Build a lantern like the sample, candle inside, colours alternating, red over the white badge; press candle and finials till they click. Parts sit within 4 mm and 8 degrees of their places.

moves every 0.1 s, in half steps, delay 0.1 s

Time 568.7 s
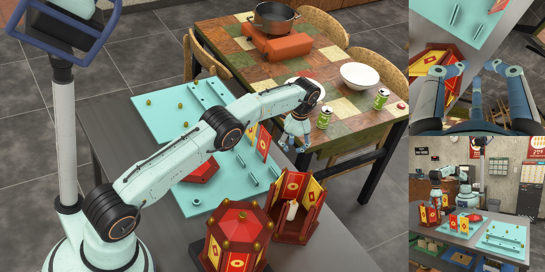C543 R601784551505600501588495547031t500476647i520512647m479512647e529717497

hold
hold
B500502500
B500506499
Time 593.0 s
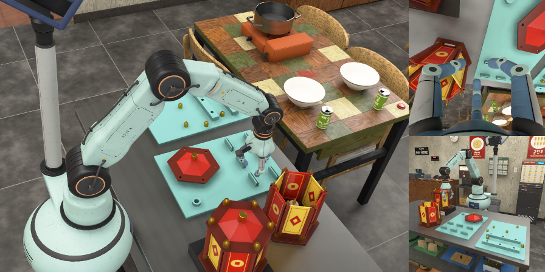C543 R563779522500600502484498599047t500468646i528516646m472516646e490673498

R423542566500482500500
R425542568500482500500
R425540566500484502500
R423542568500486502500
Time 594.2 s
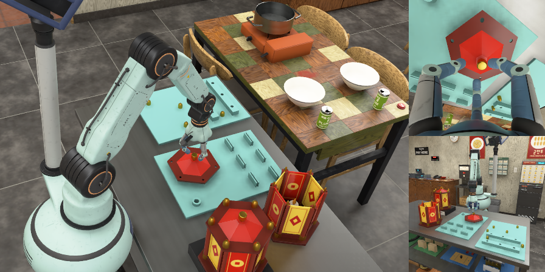C543 R518807561501600501457500590047t500468646i528516646m472516646e480676520

hold
hold
R497508504t500505500i497498500m504498500
R495516507
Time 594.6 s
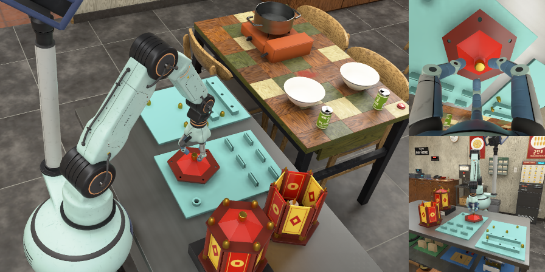C543 R517808561501600501457499590047t500468646i528516646m472516646e480676521

R495520507t500505500i497498500
R497522504t500505500i496498500m504498500
R500520502t500505500m504498500
R500512500t500505500i497498500m504498500
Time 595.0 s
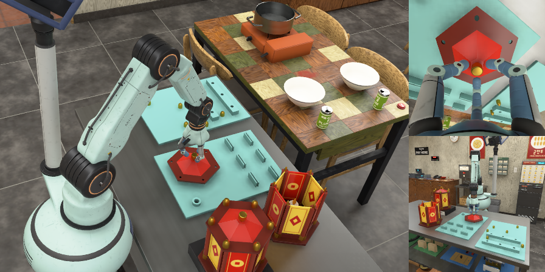C543 R516812562501600501457499590036t500475646i523513646m477513646e481678523

R500506500t500505500i497498500m504498500
Rt500505500i497498500m504498500
Rt500505500i497498500m504498500
Rt500505500i496498500m504498500
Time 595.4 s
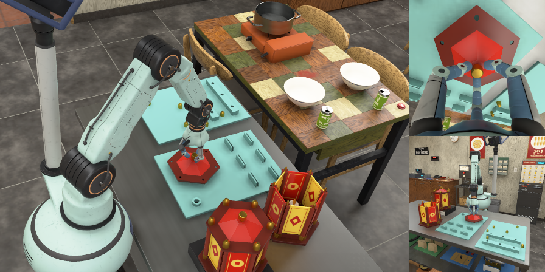C543 R516814562501600501457499590026t500481647i520511646m482511646e482679524

Rt500499500m504498500
Ri496498500m500499500
Ri496498500m499500500
Rt500508497i493496497m508495496
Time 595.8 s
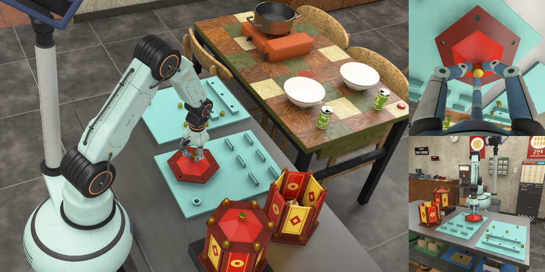C543 R516814562501600501457499590022t500481647i517510647m483510647e482679524

Rt500514494i486492492m516491491
R500496500t500517492i483490489m520489488
R502480498t500515493
R507460495m519489489
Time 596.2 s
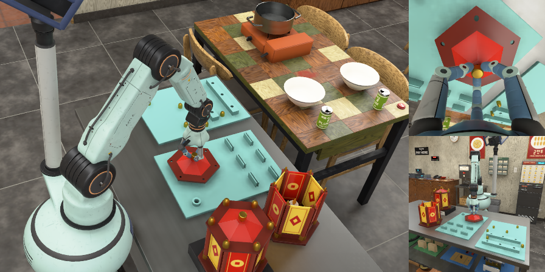C543 R516813562501600501457499590017t500485646i515508646m485509646e482679524

R523440484
R541426473i482490489m520488488
R558424462t500517491i479489487m522486486
R567432453t500519490i477488485m524485484
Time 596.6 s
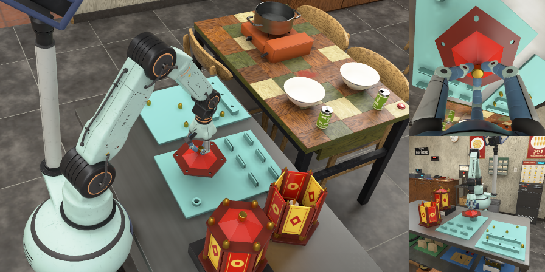C543 R525797557501600502457499590017t500485646i515508646m485509646e479672515

R574434452t500520489i476487484m525484483
R574436452
R573436454i476487484
R574436452
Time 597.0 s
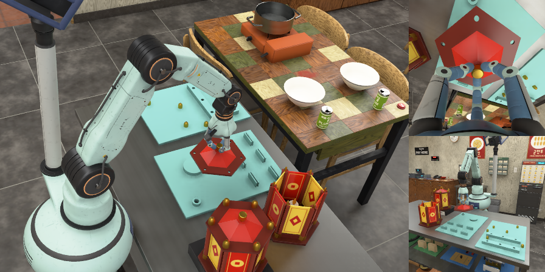C543 R539785547501600502457499590017t500485646i515508646m485509646e480670508

R572436452
R574436450
R576440451
R576448449
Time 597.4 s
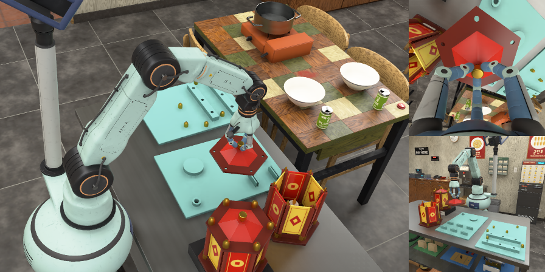C543 R555770537501600502457499590017t500485646i515508646m485509646e483670503

R580464447
R580482447
R564496459
R543500473
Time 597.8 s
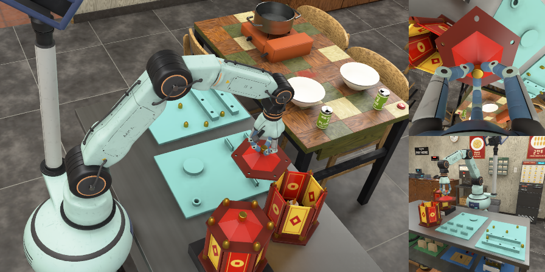C543 R573764525500600501457499590017t500485646i515508646m485509646e491675499

R521502487
hold
Ri476488484m526485483
hold
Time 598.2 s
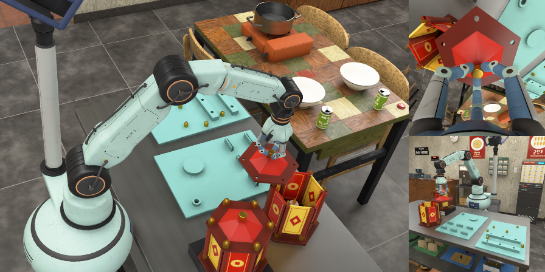C543 R577764523500600501457499590017t500485646i515508646m485509646e496678499

R502498498
R519498487
R539500474498502500500
R560502462498502498500
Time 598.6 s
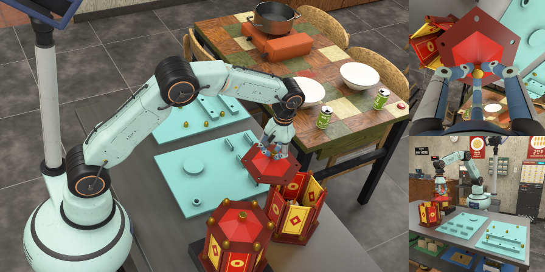C543 R579764521501600501458500591017t500486646i515509646m485510646e497679498

R573504454498502498500
R578506451498502498500
R573508454
R555506463
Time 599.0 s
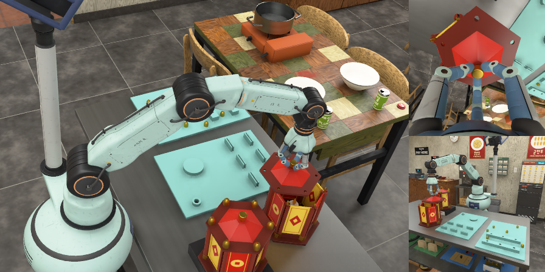C543 R595765511502600500459501591017t500486646i515509646m485510646e508689496

R535506476500502498500
R516506489
R504508499i476489484
R500512502
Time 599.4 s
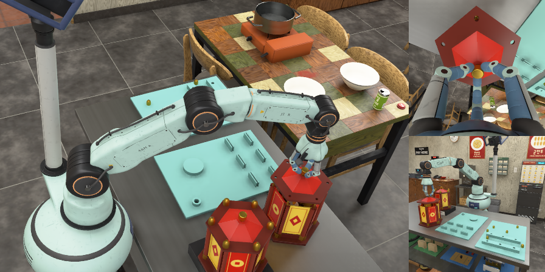C543 R602767506502600500460501592017t500486646i515509646m485510646e515698493

R500514502
R500514500
R500516500
R500518500
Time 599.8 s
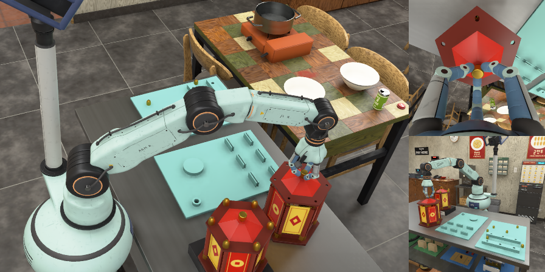C543 R602770507502600500460501592017t500486646i514509645m485510646e515698494

R500518500
R500516500
R500512500
R500508500
